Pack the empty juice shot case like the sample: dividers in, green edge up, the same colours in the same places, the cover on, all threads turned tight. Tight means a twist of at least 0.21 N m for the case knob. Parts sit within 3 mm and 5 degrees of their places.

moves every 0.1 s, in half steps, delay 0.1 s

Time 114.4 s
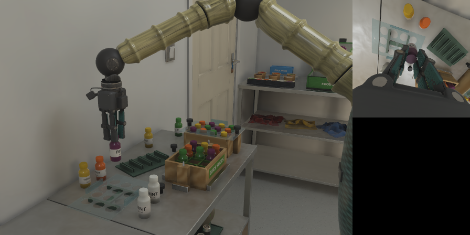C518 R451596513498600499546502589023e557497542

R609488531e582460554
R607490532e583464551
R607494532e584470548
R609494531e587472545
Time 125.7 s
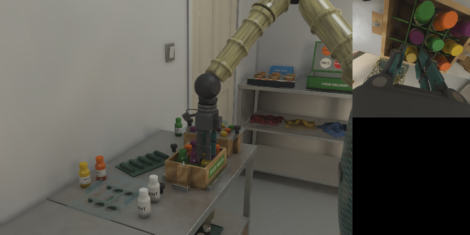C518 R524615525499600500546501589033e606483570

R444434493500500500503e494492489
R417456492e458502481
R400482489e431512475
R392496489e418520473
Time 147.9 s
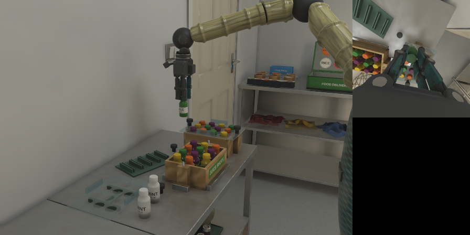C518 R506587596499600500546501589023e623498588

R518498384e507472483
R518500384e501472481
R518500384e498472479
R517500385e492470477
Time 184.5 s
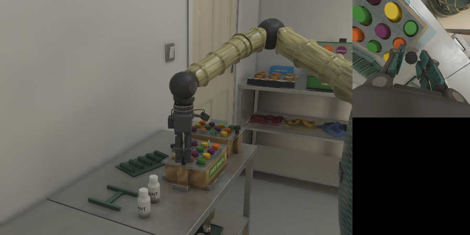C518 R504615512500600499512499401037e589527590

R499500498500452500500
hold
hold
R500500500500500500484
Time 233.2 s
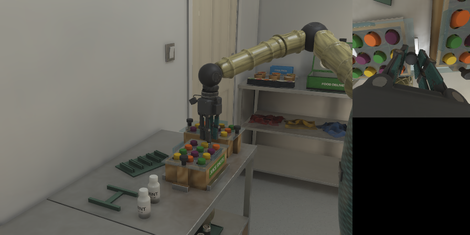C518 R529617560500600500587501549026e637529605

R500496500501602502500e501494497
R500496500501600502500
R500496500500600500500e501490497
R500496500500602500500
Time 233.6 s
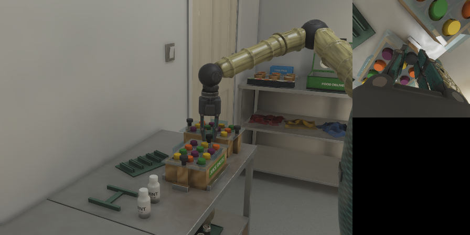C518 R529617560499600500597500476026e636527604

R500496500500582500510
R500496500500542500500
hold
hold
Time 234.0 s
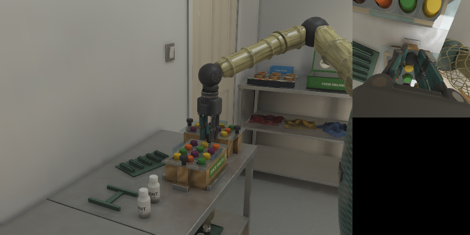C518 R529617560499600500581500441026e636525603

hold
hold
hold
hold
R501500497500492500500
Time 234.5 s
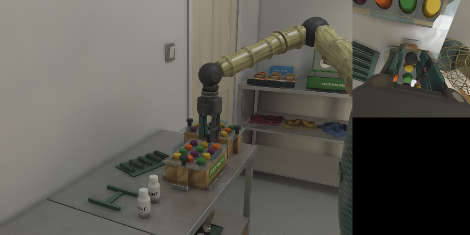C518 R529616560499600500581500442036e636525603

R501500497500476500500e502510504
R500502500500454500500
R500502500500424500500e503514505
R501500497500404500500
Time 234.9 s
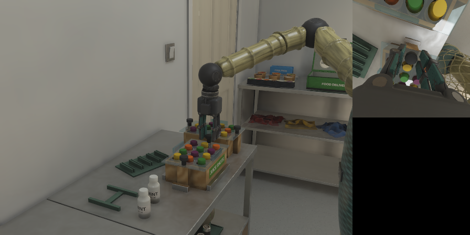C518 R529617560499600500593501464036e637527604

R501500497502398499500e500512504
R499498498503398501500
R499500498500398500500e502510504
R500498500500396500500
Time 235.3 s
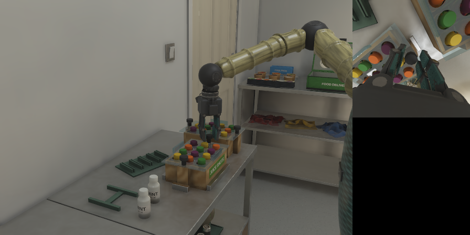C518 R529617560499600500592501539036e637529605

R500500500500396500500e502514504
R499498498500396500500
R499500498502398499500e500512504
R499498498502398499500
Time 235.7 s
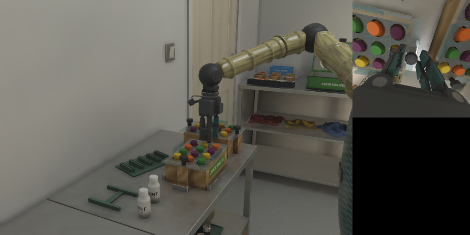C518 R529617560499600500538501592036e637532605

R502500499500398500500
R500498500500396500500e505514504
R501498497500396500500
R499500498500398500500
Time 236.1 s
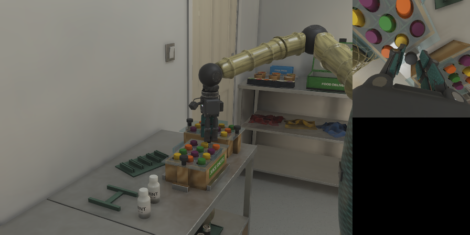C518 R529616560499600500463500593036e638534606

R499500498500398500500e501508502
R501500497502396499500
R502500499503398501500
R500498500500396500500e502510504
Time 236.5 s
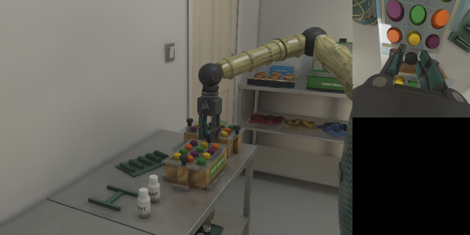C518 R529617560499600500409500541036e638535606

R499498498500396500500
R499500498500398500500
R499500498500396500500e501510502
R500498500500398500500
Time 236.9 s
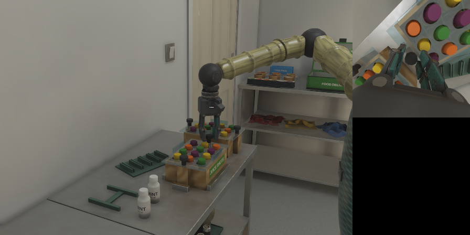C518 R529617560499600500406499465036e638537607

R500500500500398500500
R499500498501396502500e501508502
R501500497503398501500
R502500499502398499500
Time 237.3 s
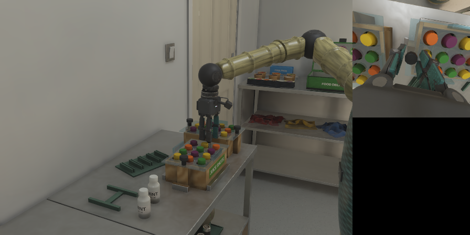C518 R529617560499600500449499414036e638538607

R500498500500406500500e501508502
R499498498500444500500
R499500498500480500500
hold
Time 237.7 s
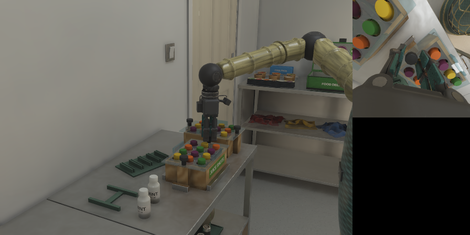C518 R529617560499600500510500400036e638539607

R501498497500500500484
hold
hold
hold
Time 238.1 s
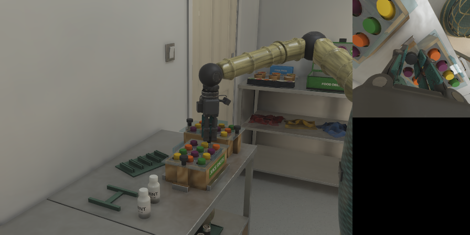C518 R530617560499600500510500401026e638539607

hold
R499500498500502500493
R499500498500502500504
R499500498500500500500
hold
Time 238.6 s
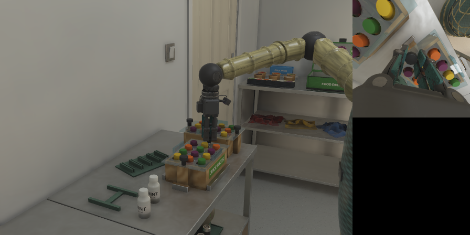C518 R530617560499600500510500400026e638539607

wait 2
R500500500500542500500
R500500500500584500500e499496498
R500500500500600500500
R499500498500602500500
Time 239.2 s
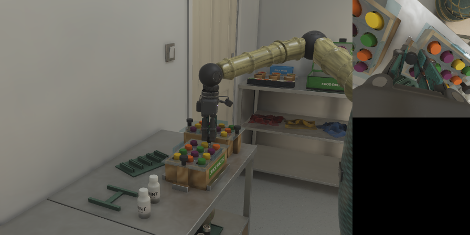C518 R530617560499600500461500408026e638538607

R499500498500602500500e500496500
R500500500498602501500
R500500500498600501500
R500500500500600500500e500496500
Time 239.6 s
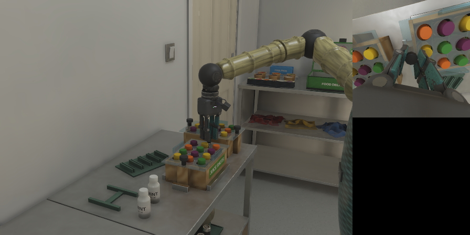C518 R529617560499600500408499460026e638536607

R500500500500602500500
R500500500500602500500
R500500500500602500500e502494499
R500500500500602500500
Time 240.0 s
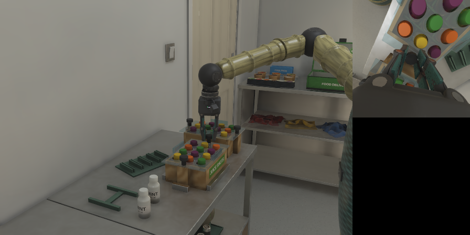C518 R529617560500600500403500525026e637535606

R500498500500600500500
R500498500500600500500e502494499
R500498500501602502500
R500498500501602502500e502494499
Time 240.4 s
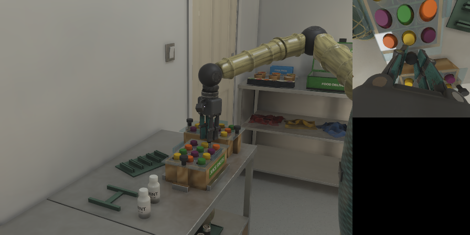C518 R529617560500600500447500585026e637534606

R500498500500600500500
R500498500500602500500e499492498
R500498500500602500500
R500498500500602500500e498490496
